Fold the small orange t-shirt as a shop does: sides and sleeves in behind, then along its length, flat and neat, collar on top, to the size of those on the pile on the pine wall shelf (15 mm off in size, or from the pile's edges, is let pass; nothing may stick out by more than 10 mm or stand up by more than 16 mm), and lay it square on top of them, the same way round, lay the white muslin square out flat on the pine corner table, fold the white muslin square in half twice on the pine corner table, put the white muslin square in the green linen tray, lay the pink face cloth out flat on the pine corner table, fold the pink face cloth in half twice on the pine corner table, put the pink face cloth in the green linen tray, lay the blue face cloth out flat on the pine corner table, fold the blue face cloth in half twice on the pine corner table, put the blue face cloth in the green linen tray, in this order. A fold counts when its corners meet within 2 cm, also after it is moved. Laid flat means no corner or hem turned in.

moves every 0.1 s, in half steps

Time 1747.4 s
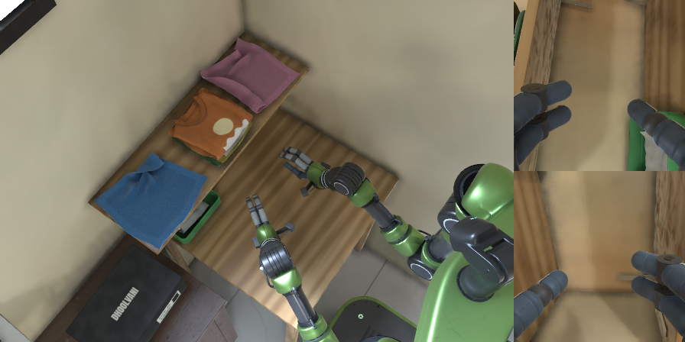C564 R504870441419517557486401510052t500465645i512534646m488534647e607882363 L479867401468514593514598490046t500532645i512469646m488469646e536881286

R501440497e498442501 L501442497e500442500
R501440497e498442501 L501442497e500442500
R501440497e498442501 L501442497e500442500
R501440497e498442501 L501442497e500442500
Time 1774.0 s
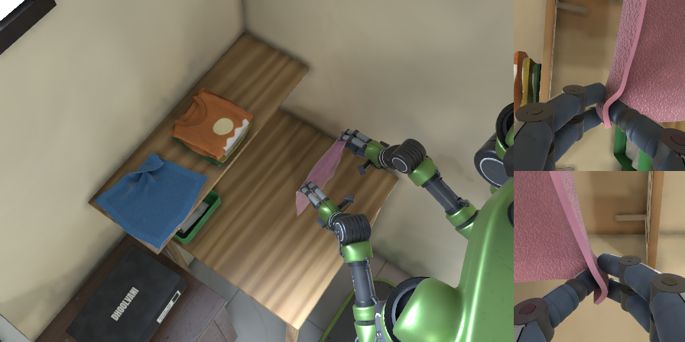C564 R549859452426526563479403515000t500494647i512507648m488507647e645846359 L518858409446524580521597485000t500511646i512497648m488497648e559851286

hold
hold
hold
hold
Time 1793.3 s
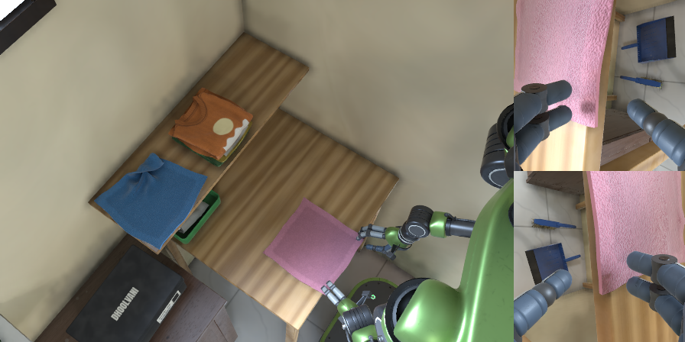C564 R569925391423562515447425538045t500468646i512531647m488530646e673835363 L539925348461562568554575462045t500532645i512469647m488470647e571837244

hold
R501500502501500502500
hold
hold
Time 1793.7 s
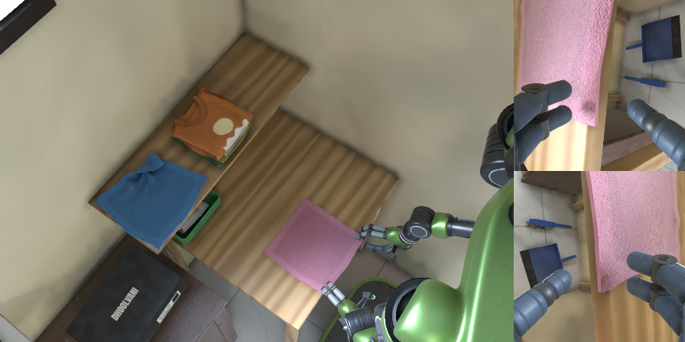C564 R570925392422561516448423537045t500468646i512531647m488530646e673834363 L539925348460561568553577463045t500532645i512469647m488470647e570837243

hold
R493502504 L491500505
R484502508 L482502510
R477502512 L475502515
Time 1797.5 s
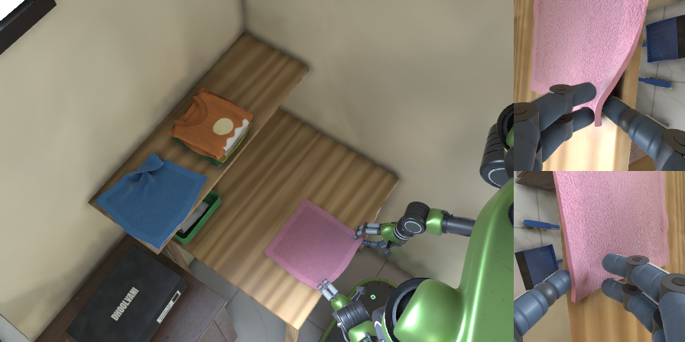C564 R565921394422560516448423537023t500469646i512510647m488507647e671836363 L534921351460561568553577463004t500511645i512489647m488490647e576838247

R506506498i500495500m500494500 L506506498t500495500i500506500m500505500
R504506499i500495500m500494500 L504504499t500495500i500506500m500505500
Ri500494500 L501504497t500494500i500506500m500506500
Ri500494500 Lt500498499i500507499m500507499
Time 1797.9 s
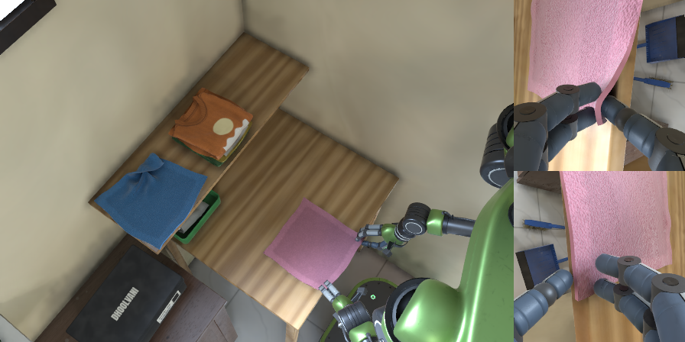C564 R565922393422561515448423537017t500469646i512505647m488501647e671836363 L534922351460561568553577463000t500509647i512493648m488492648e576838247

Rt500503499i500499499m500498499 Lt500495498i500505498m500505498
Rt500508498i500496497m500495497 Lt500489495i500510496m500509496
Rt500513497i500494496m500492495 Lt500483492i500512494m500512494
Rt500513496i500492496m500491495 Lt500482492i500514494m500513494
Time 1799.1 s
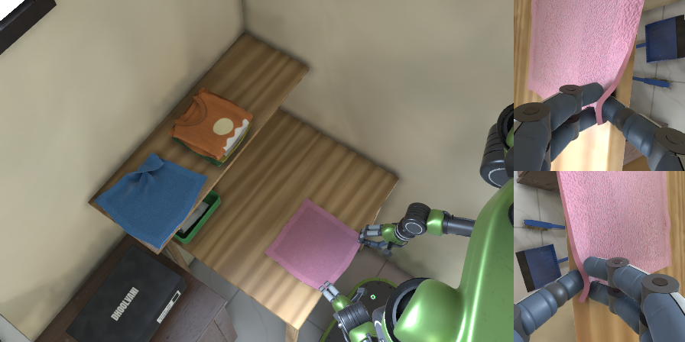C564 R565922393422561516448423537000t500480643i512496644m488496644e671836363 L535922351460561568553577463000t500508647i512495648m488494648e576838247

R496488501 L497492503
R496486501 L497490503
R497484503 L496490501
R495484504 L496490501
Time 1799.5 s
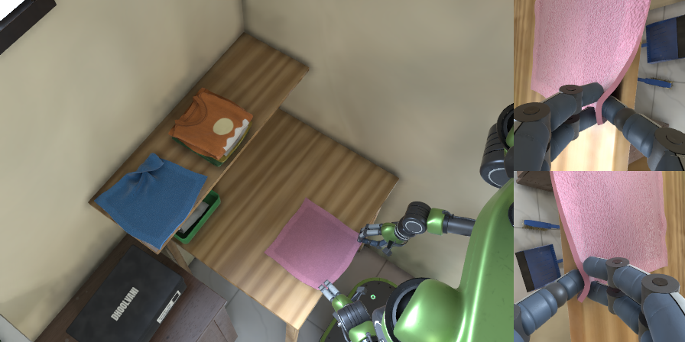C564 R565920394422561515448423537000t500480643i512496644m488495644e671836363 L534921351460561568553577463000t500508647i512495648m488494648e576838247

R495484504 L494492502
R495484504 L495492504
R497486503 L497492503
hold
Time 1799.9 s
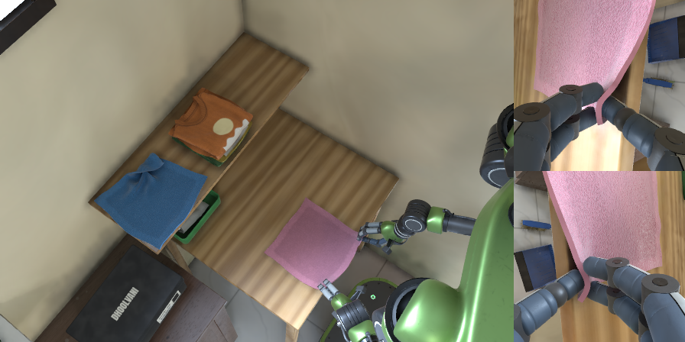C564 R564918394422561515448423537000t500480643i512496644m488495644e671835362 L533919352460561568553577463000t500508647i512495648m488494648e577838247

hold
hold
hold
R496496501 L497496503
R495490504499500498500 L495490504499500498500
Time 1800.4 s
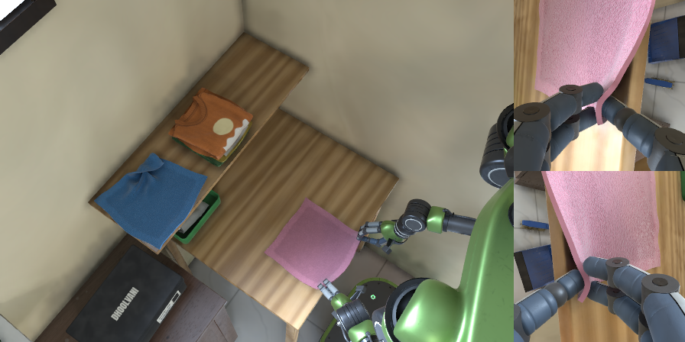C564 R564917394422561515448423537000t500480643i512496644m488495644e671835362 L533919352460561568553577463000t500508647i512495648m488494648e577838247

R491486505499500496500 L492486507
R490484508 L490486508497500497500
R488484508497500497500 L488486508497500497500
R487484511497500497500 L486484509497500497500
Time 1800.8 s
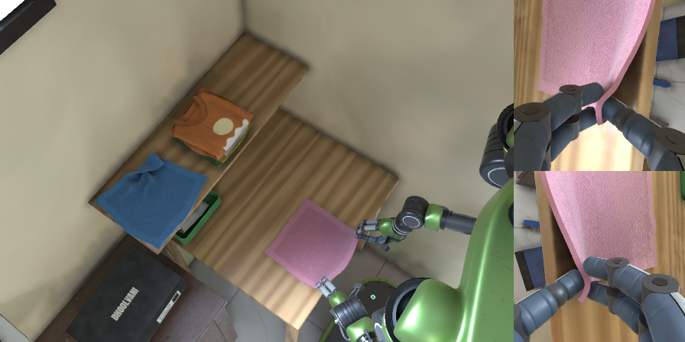C564 R563915395423562515446425538000t500480643i512496644m488495644e670836362 L532917353461562568554575462000t500508647i512495648m488494648e578838249

R483484512496500495500 L485482511497500497500
R482484515496500495500 L483482512496500495500
R478484516496500495500 L480482515496500495500
R477482518496500495500 L478482516496500493500
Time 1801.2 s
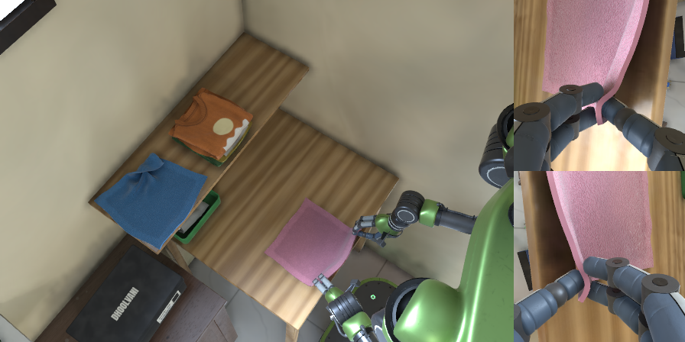C564 R560912397425564514445427540000t500480643i512496644m488495644e667838361 L529914355462565566556573460000t500508647i512495648m488494648e580840252

R475480519496500493500 L475480519496500493500
R472478522496500493500 L473478520496500493500
R470478523496500493500 L471478520496500493500
R468476524496500493500 L470476523496500493500
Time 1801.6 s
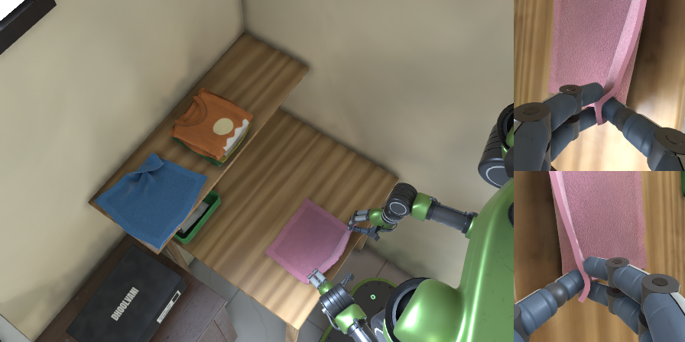C564 R556909401427568512442430541000t500480643i512496644m488495644e661841362 L525911358465568565558570459000t500508647i512495648m488494648e580842258

R467474526493500492500 L468474524493500492500
R465472527493500492500 L467470526493500492500
R462470530492500490500 L465470527492500490500
R462470530492500490500 L463470527492500490500
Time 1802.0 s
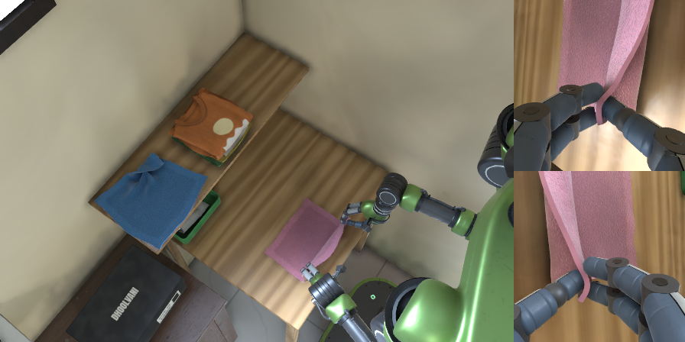C564 R550905405430571509439434544000t500480643i512496644m488495644e654845365 L520906362468571562562566456000t500508647i512495648m488494648e578845265

R460470531494500489500 L463470527492500490500m500513494
R460474531494500489500 L463472527492500490500
R460480531492500490500 L463476527492500490500
R460486531492500490500 L463484527494500489500
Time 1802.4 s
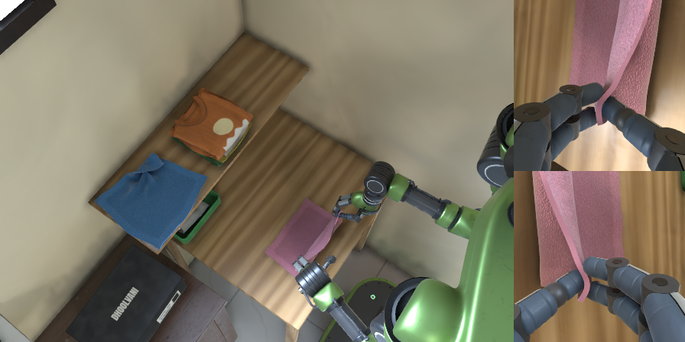C564 R544901410435575507435440546000t500480643i512496643m488495644e644848370 L514903366472576559565560454000t500508647i512495648m488494648e574848274

R462498530492500490500t500507498 L463496527494500489500
R463510529492500490500 L463508527492500490500
R463520529492500490500 L465520527493500492500
R465526527495500491500 L467526526493500492500
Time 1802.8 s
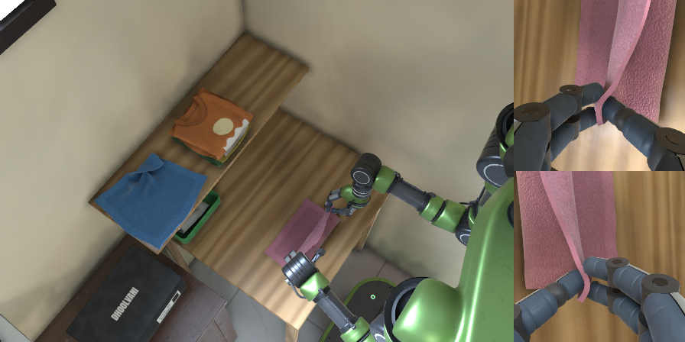C564 R538903414439579503432445549000t500480643i512496643m488495644e634851375 L508904370476579557568555452000t500508647i512495648m488494648e567851282

R467528526495500491500 L468528524495500491500
R468528524495500491500 L472526522495500491500
R470526523495500491500 L473526520495500491500
R473526520496500493500 L475524519494500494500
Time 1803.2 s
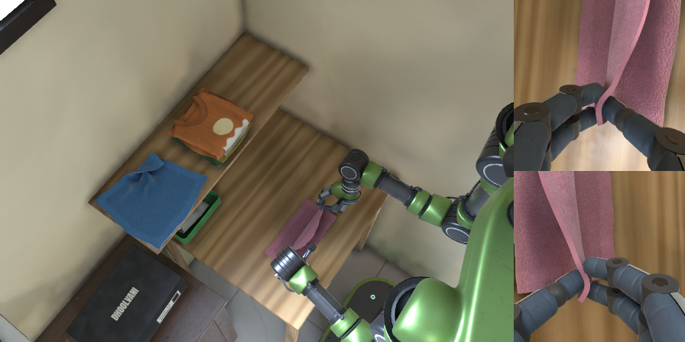C564 R533908418443582501430450550000t500480643i512496643m488495644e626852380 L504909374480582554571550450000t500508647i512495648m488494648e562851289

R475524519496500493500 L476522517494500494500
R479522518 L478522516
R480518517 L479520513
R482518515i500496498 L481518513
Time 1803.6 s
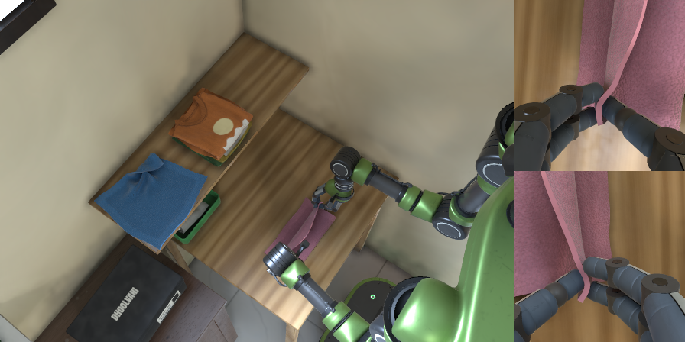C564 R529911421445583500428453551000t500480643i512496643m488495644e620852384 L500912377482583552572547449000t500508647i512495648m488494648e557852294

R483516512 L485516511
R485514511 L487514511
R487512511500500500500 L489512510
R489512510 L490512508
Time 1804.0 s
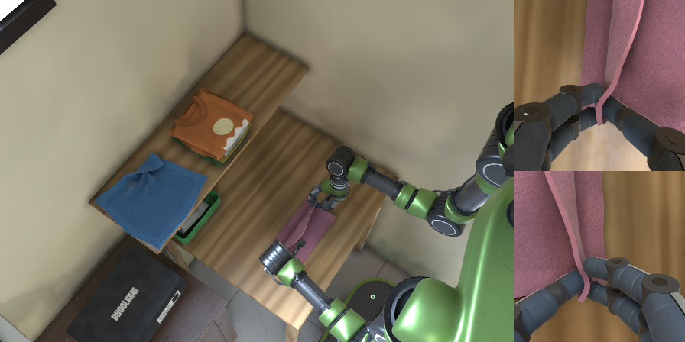C564 R526914423445583500428453551000t500480643i512496643m488495644e617851386 L498915378482584552572547449000t500508647i512495648m488494648e555852296

R488512508 L488510508
R490510508 L490510508
hold
R497502503
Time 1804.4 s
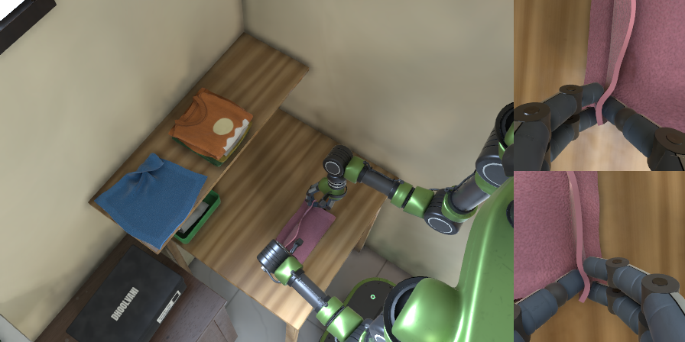C564 R525915425445583499428453551000t500480643i512496643m488495644e615851387 L496916380482583552572547449000t500508647i512495648m488494648e553851298

hold
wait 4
R501498497
R503498497 L501498497
hold
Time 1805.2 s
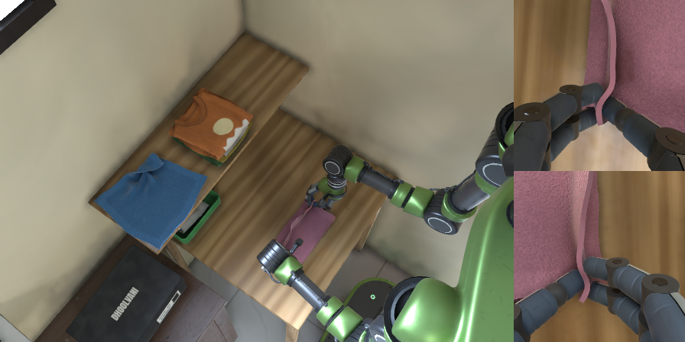C564 R525916425445583499428453551000t500480643i512496643m488495644e615851387 L496916380482583552572547449000t500508647i512495648m488494648e553851298

hold
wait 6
R496500501 L498500501
R493500504 L495500504
R489500506 L493500504
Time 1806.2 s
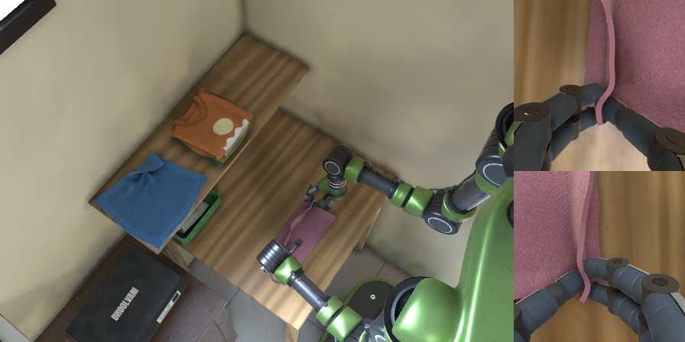C564 R524916425445583499428453551000t500480643i512496643m488495644e615851388 L496916380482583552572547449000t500508647i512495648m488494648e553851298

R489502506 L491502505
R491506505 L493506504
R493510504 L493508504
R494512502 L496512501
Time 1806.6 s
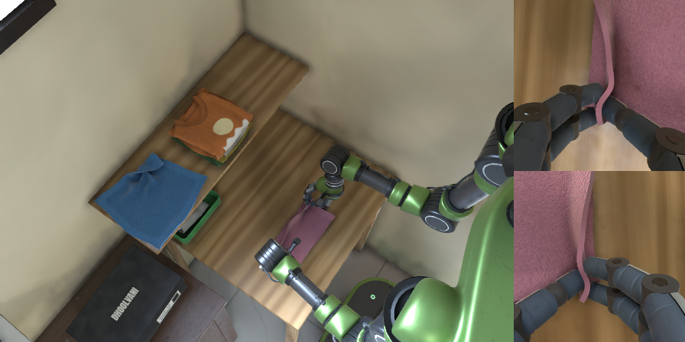C564 R523917426445583499428453551000t500480643i512496643m488495644e613851389 L494917381482583552572547449000t500508647i512495648m488494648e551851299

R498512501 L498512501
R500514500 L502514499
R502514499 L502514499
hold
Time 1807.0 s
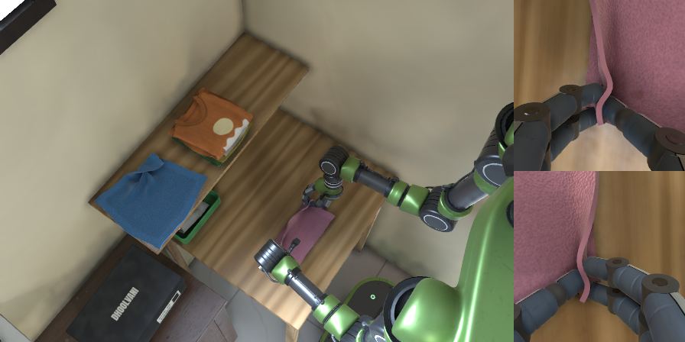C564 R522919426445583499428453551000t500480643i512496643m488495644e612851389 L494920381482583552572547449000t500508647i512495648m488494648e551851300

hold
hold
hold
R500498500i500496499m500496498 L498498501
R498498501t500503499i500505501m500505500 L494498502t500492495i500504496m500505496
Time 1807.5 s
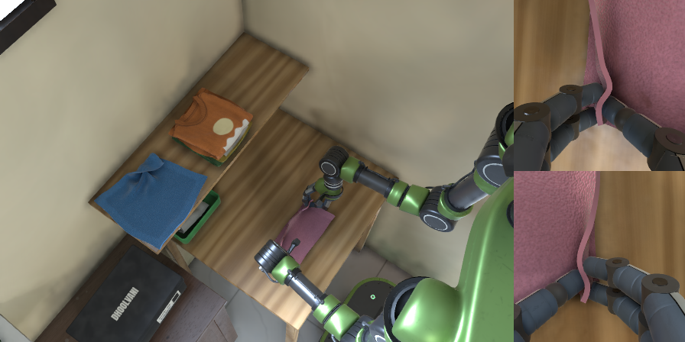C564 R522920426445583499428453551000t500480643i512496644m488495644e612851389 L494920381482583552572547449000t500508647i512495648m488494648e551851300

R498496501t500496501i500520503m500521503 L493496504t500508498i500489499m500489499
R499496503t500491502i500530503m500525502 L491494505t500520499i500479499m500479499
R497494503t500490502i500528502m500528502 L492494507t500522500i500477500m500478500
Rt500492502m500519501 L492492507i500483500m500484500
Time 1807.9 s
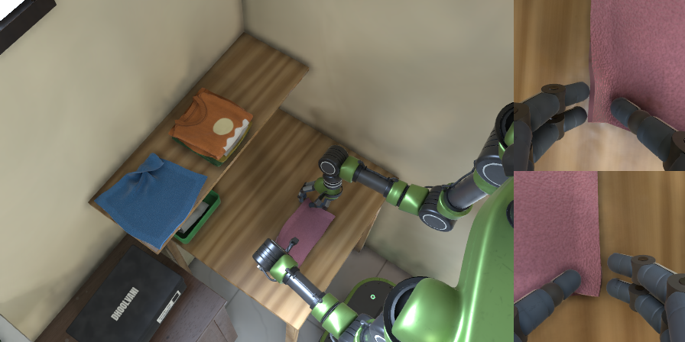C564 R522919427445583499428453551026t500475645i512520647m488516646e612851389 L492920382482583552572547449025t500522645i512479647m488479647e550851301

R499496503t500494501 L493494504t500511500i500492500m500493500
R499496503i500503500 L493494504t500508500i500498500
R499496503t500496501 L493496504
R499496503 L493494504
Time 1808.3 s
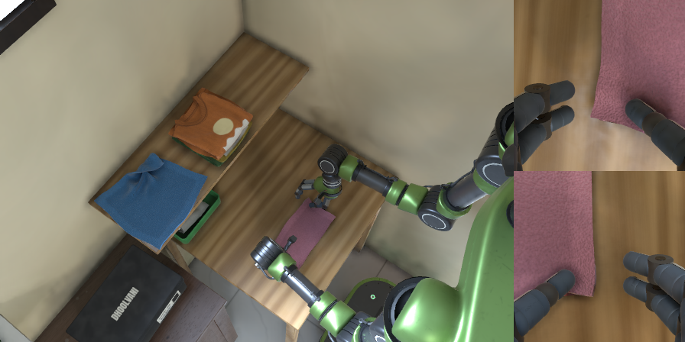C564 R521918427445583499428453551040t500471645i512528647m488527647e611851390 L491919383482583552572547449042t500531645i512472647m488472647e549851302

R499496503 L493494504
R499496503t500498500 L492494507t500501501
R498496501 Lt500500501
Rt500499500 Lt500499501
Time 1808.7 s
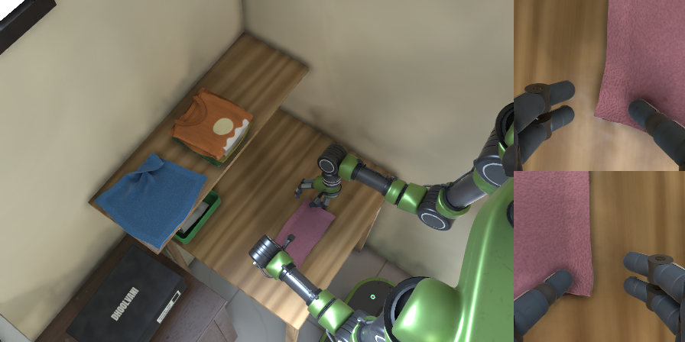C564 R521918428445583499428453551042t500469646i512528647m488527647e611851390 L490918384482584552572547449044t500533646i512472647m488472647e547850303

Lt500498500
Rt500501500 Lt500498500
Lt500497500
Rt500502500
Lt500498500
hold
Rt500501499
R502498499 L501496497
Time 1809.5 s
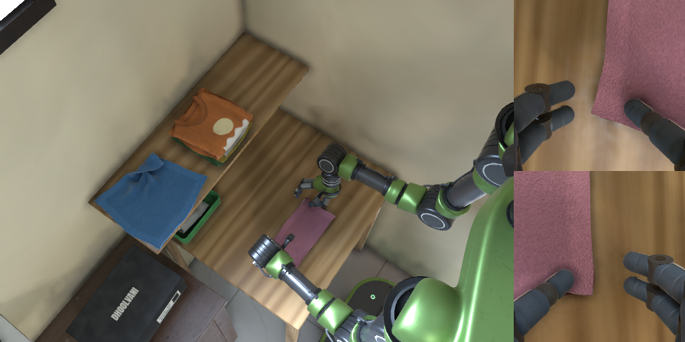C564 R521918428445583499428453551040t500471646i512528647m488527647e610851390 L490918384482583552572547449040t500529646i512472647m488472647e547850303

R502488499499504498500 L501488497
R504480499499508498500 L503478497
R504476499498518494500 L504476499499500498500
R508480497497528492500t500500501 L506478498
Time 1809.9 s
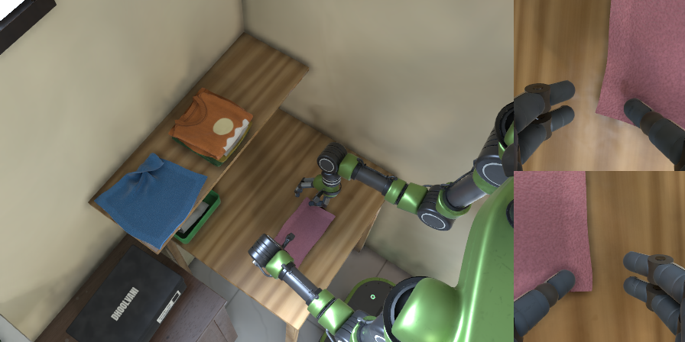C564 R521916428446584501430454554039t500471645i512528647m488527647e611851390 L490916384482584552572547449040t500529646i512472647m488472647e548851303

R508486497495536491500 L506486498497498499500
R509492495495538491500 L506490498
R509496495495540491500 L506496498497498499500
R511500494496540489500 L508498497497500499500
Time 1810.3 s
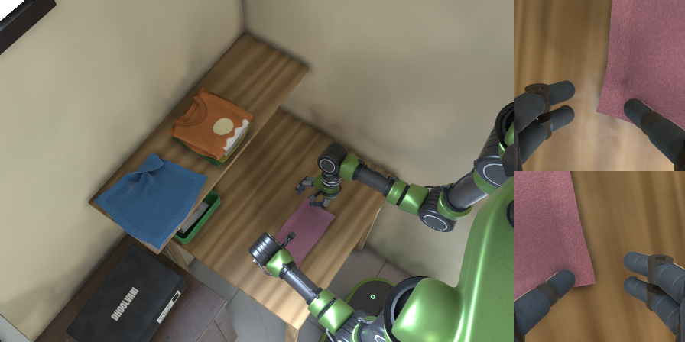C564 R522914428451587509440459568040t500471646i512528647m488527647e612851389 L491914384483584551573546449040t500529646i512472647m488472647e548851303

R511500496496540489500 L508500497497500499500
R509500497496540489500 L508500497497500499500
R509500497497540491500
R511500494497540491500 L507498496497500499500
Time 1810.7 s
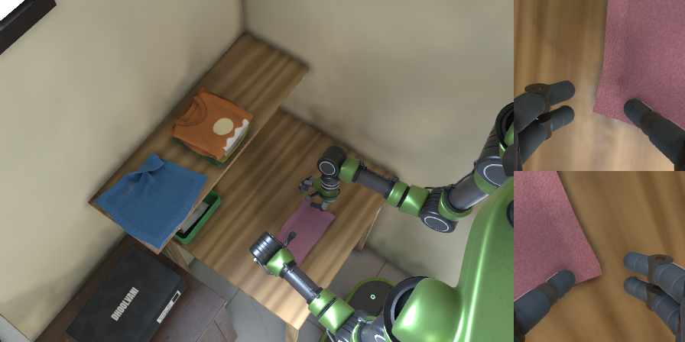C564 R524915427460590517454463581040t500471646i512528647m488527647e612851388 L491914383483585550573545448040t500529646i512472647m488472647e548851303

R511500494497540491500
R511500494494540489500 L507498496496498499500
R511500494494542489500 L508500497
R511500494495542491500 L508500497
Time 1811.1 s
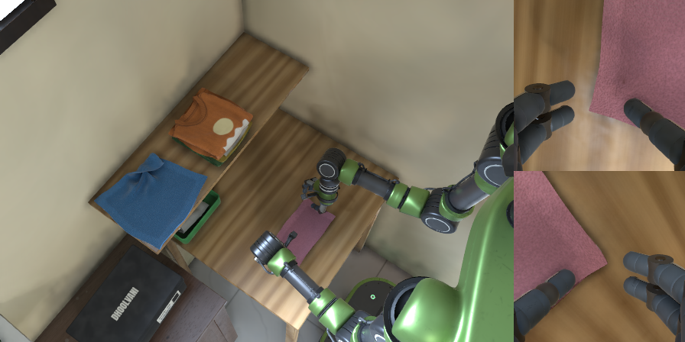C564 R525915427469592523471468590040t500471646i512528647m488527647e613851388 L492914383483586548573543448040t500529646i512472647m488472647e548851303

R513500494497540491500 L508500497497500499500
R512500492497540491500 L508498497497500499500
R512500492496540489500
R512500492496540489500 L506498498497498499500
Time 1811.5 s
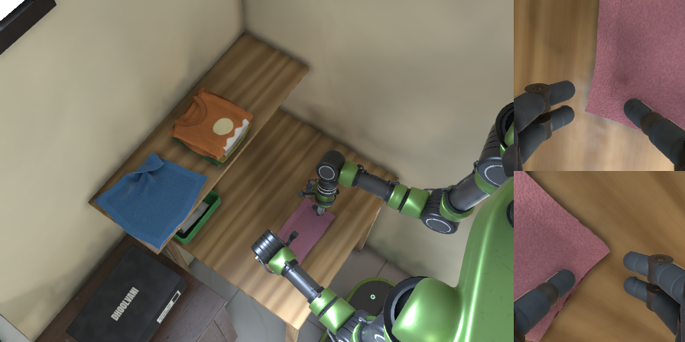C564 R527915426480594527490471595040t500471646i512528647m488527647e613851387 L493914383484587547574542447040t500529646i512472647m488472647e548851303

R512498492496540489500 L505500496
R512498492495540491500 L505500496497498499500
R510498492495540491500 L507500496
R512500492497540491500 L508498497496500499500
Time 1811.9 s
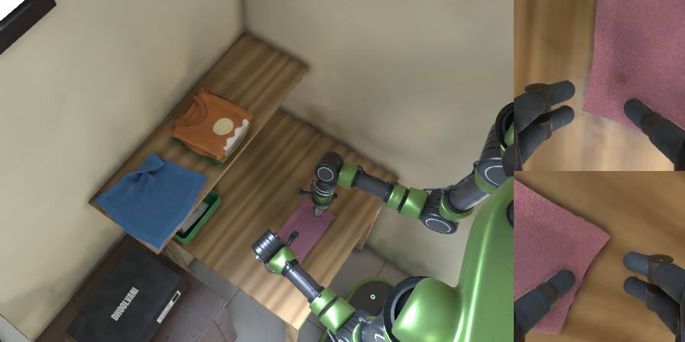C564 R529915425491596528509473596040t500471646i512528647m488527647e612851387 L494914382484588546575541448040t500529646i512472647m488472647e548851303

R512500492496540489500 L508498497
R511500490496540489500 L508500497
R511506490496540489500 L508506497497500499500
R511512490497540491500 L507512496
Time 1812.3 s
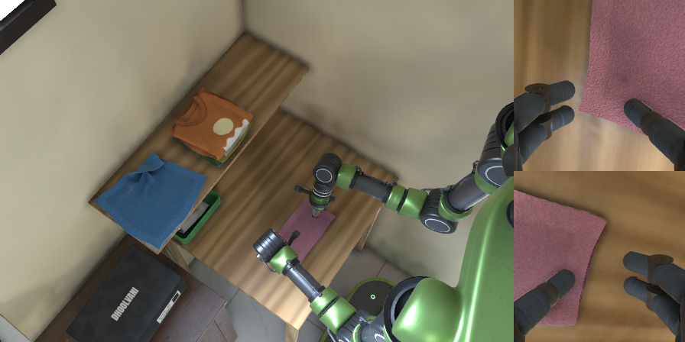C564 R531915424503596526528474592040t500471646i512528647m488527647e612851388 L495915382484588544575540447040t500529646i512472647m488472647e549851303

R510520492497532492500 L505518496
R506522494496524495500 L503522497498498501500
R505522496 L504524499
R503520497 L502520499
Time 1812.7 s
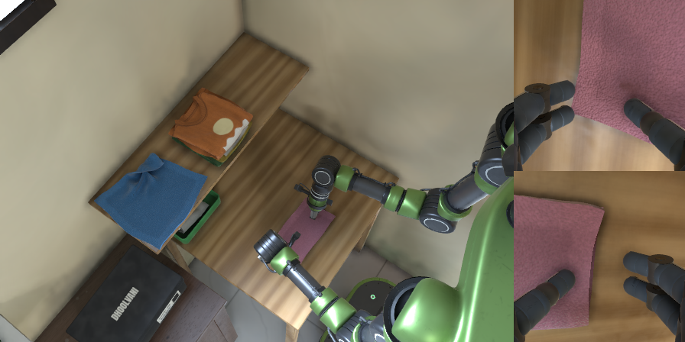C564 R532919423511597523541474588040t500471646i512528647m488527647e611851388 L495918382484589543575539447040t500529646i512472647m488472647e548851303

R502514499500502500500 L502514499
hold
hold
Rt500499500 Lt500501500
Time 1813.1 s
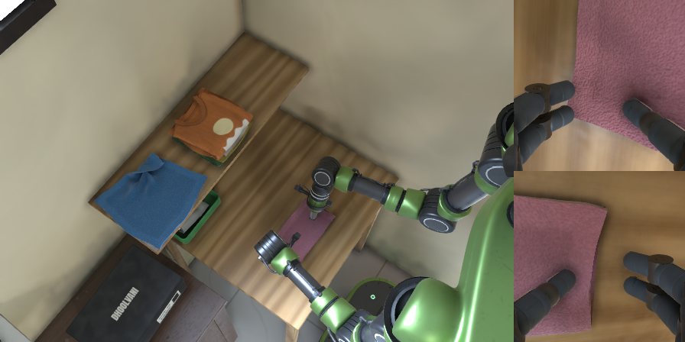C564 R532920423511597523541475587039t500472646i512528647m488527647e611851388 L496919382484589543575539447039t500528645i512472647m488472647e548850304

hold
R502502499 Lt500502500
Rt500498500 L502500499
R498502501503492501500 L508502493500492500500
R493502504504484501500 L516502486500484500500
R489502506504476501500 L523502480497478499500t500503501
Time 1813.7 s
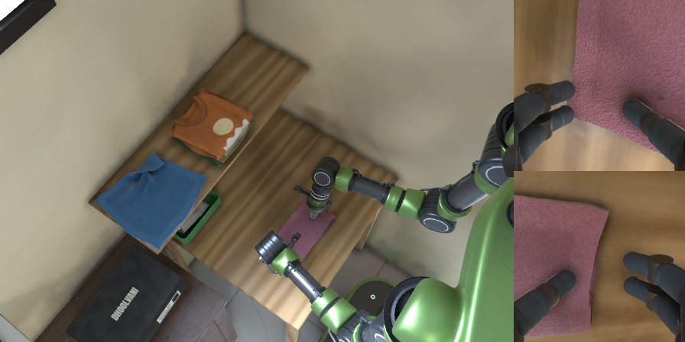C564 R532921423510597524539474588039t500472645i512528647m488527647e611851388 L496920381483589542577539449039t500528645i512472647m488472647e549851303

R485500507505472502500 L528502476497474499500
R484500508505470502500t500497501 L530502475497470499500
R482500508505468502500 L531502475497468499500
R479500507505466502500 L534502476497466499500t500504501
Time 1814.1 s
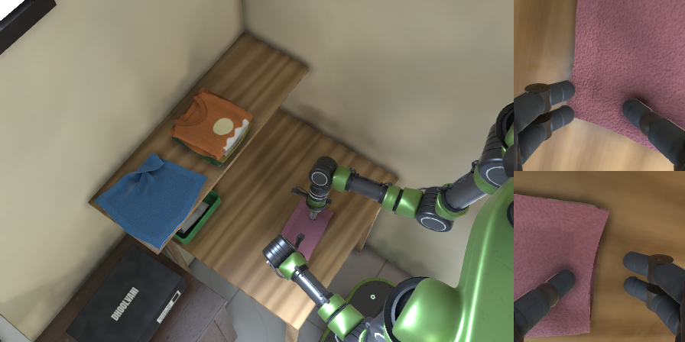C564 R530920424506596527527473592039t500472645i512528647m488527647e608850389 L499920378478590539583538459039t500528645i512472647m488472647e553851298

R477500506506464504500 L538502474497464497500
R474500505506460504500 L540502476497462497500
R472500503508458504500 L542502475499460496500
R469500502508456506500t500497501 L545502476499458496500t500505501
